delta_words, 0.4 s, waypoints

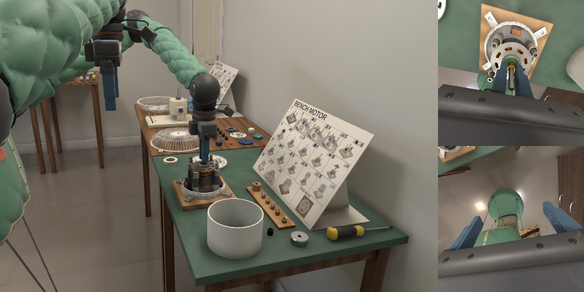R -224 172 733, 0 100 0, 22 0 -98, 110. L -35 407 987, 0 100 0, 30 0 -95, 15. Camera 540, 1 35 94, 100 -3 0

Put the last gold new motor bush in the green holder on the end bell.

R left 1 tipaway 0 L left 1 down 11 tipaway 0 close 14
